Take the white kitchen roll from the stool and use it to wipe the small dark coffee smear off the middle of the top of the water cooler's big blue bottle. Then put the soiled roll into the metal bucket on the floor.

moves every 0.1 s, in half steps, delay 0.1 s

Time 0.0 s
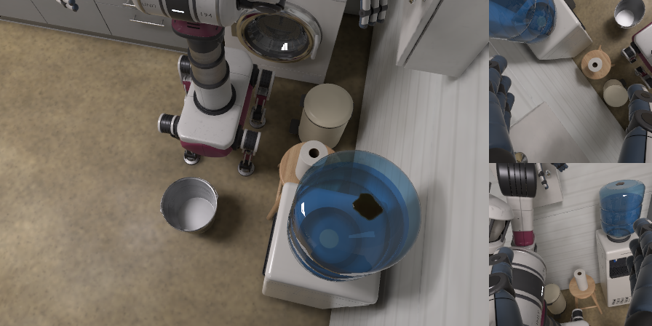C569 R407667426595516474472514405126t500425645i523574647m500574647r477574647e312704493 L549669404491592461445528578126t500576645i523426647m500426647r477426647e486655439

hold
L504510489503504499500
L508524469508508496500
L510544446514514496500
L509566429520518496500
L504584425522520499500
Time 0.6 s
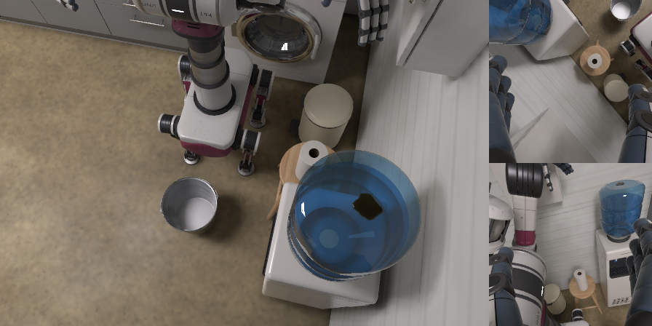C569 R407667427595516474472514405126t500425645i523574647m500574647r477574647e312704493 L550676397490595469451523584126t500576645i523426647m500426647r477426647e487657435

L496594429520518503500e506520462
L484596440517514506500e499518472
L477598450514512509500e497514478
L472602459510508514500e498514480
L468606464509504516500e496518475
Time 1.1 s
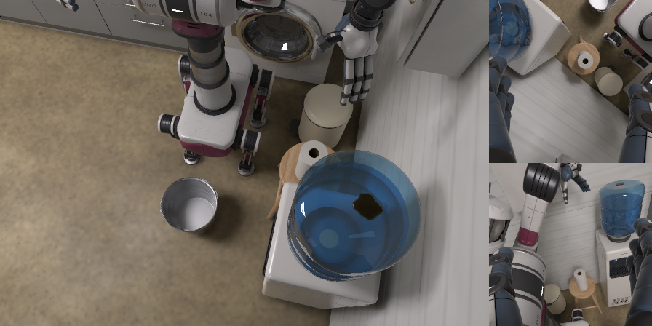C569 R407667426595516474472514405126t500425645i523574647m500574647r477574647e312704493 L546704379481597488464504593126t500576645i523426647m500426647r477426647e488663423

L465606473508502520500e500514481
L461604478506500521500e504508487
L458604486505496523500e504512482
L459606490502494524500
L460608495502492526500
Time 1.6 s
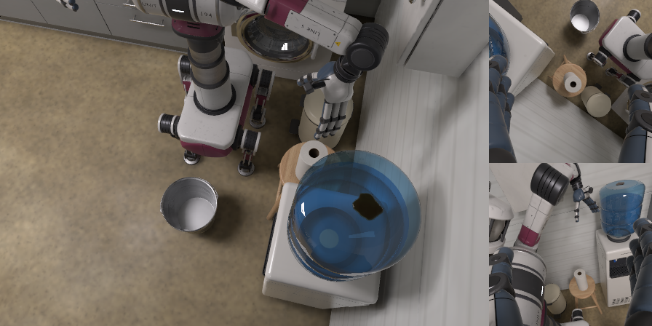C569 R407667427595516474472514405126t500425645i523574647m500574647r477574647e312704493 L535733374462592493463491593126t500576645i523426647m500426647r477426647e489668417

L460608501502490526500
L460606508499486527500
L463606511499482529500
L465608516497480528500
L468610519497478528500
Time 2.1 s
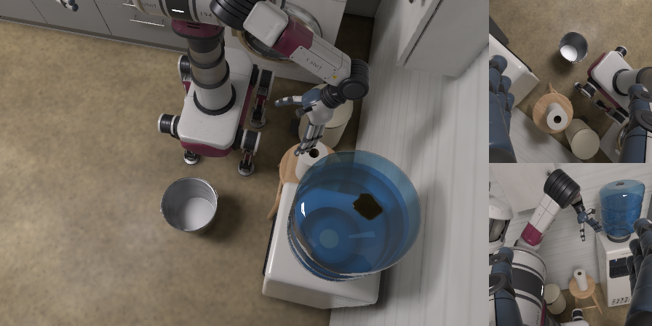C569 R407667426595516474472514405126t500425645i523574647m500574647r477574647e312704493 L524762376441579487455481587126t500576645i523426647m500426647r477426647e495675407

L473608525495476528500
L479606531495472528500
L486602535494470525500
L494600538495468521500
L501596542494468519500
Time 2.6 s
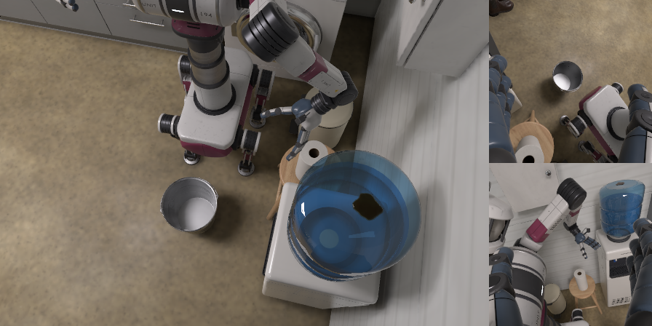C569 R407667426595516474472514405126t500425645i523574647m500574647r477574647e312704493 L519789384429562466440472575126t500576645i523426647m500426647r477426647e515689395

L506594546494466517500
L515592549496464513500
L522590554495462509500
L532588557495462503500
L537586561498462499500
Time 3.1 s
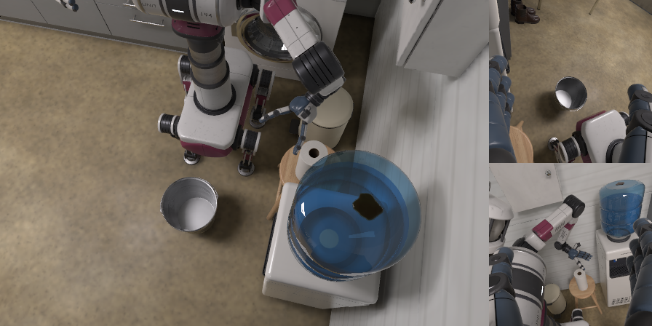C569 R407667426595516474472514405126t500425645i523574647m500574647r477574647e312704493 L524814396439552440421468553126t500576645i523426647m500426647r477426647e544716392

L542584563499462496500e592616535
L546580564501462492500e582612546
L548576565502462488500e575600555
L550574565503464484500e566592562
L552574566504466482500e552586560
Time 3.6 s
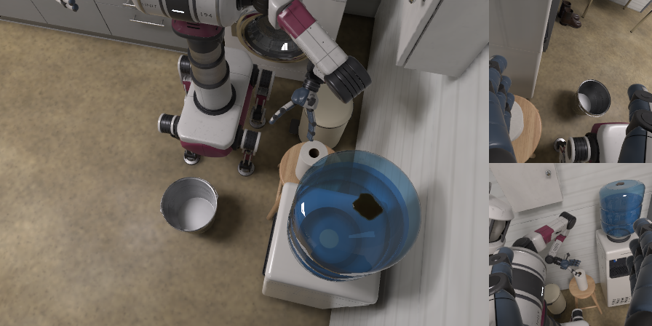C569 R407667426595516474472514405126t500425645i523574647m500574647r477574647e312704493 L536835413467555423406475522126t500576645i523426647m500426647r477426647e566745405

L552570564507468479500
L550568563508468477500
L549568563510468478500
L543560554510472478500
L533548545508478482500
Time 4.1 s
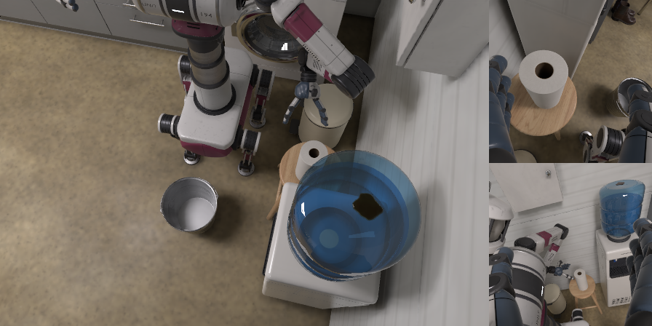C569 R407667427595516474472514405126t500425645i523574647m500574647r477574647e312704493 L550853429502562422400494493126t500576645i523426647m500426647r477426647e573765419

L520530528506488487500
L508514513504494495500
hold
L500500500
hold
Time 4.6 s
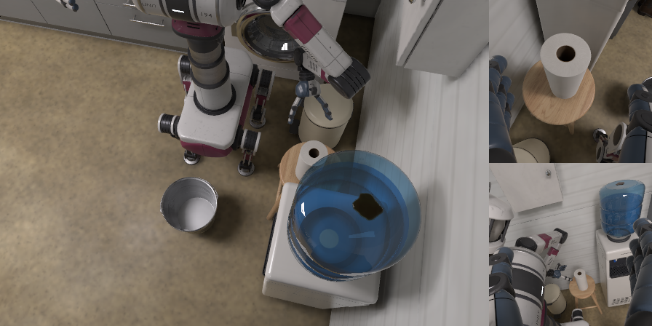C569 R407667426595516474472514405126t500425645i523574647m500574647r477574647e312704493 L553857433510564424401500487126t500576645i523426647m500426647r477426647e572769421

L501510492500498500500
L503530478500492500500
L504550463500486500500
L505564455502482501500
L506570449502484501500
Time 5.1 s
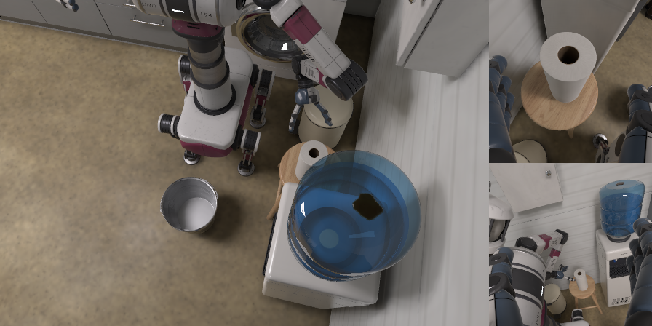C569 R407667426595516474472514405126t500425645i523574647m500574647r477574647e312704493 L554867426517564425402500478126t500576645i523426647m500426647r477426647e569772420

L510572444
L513570443503496499500
L513566441t500499500i500501500m500501500r500501500
L513558448t500495500i500505500m500505500r500505500
L513548456
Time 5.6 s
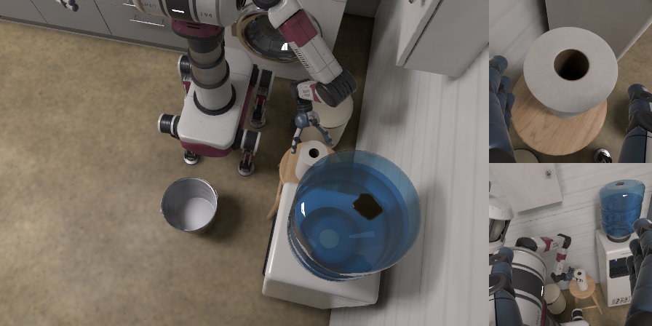C569 R407667426595516474472514405126t500425645i523574647m500574647r477574647e312704493 L558885411520564426403500474126t500574645i523428647m500428647r477428647e562778418

L508536469500500500500t500495500i500505500m500505500r500505500
L505524479t500496500i500504500m500504500r500504500
L502512488i500505500m500505500r500505500
L502504494t500497500i500504500m500504500r500504500
Lt500497500i500504500m500504500r500504500
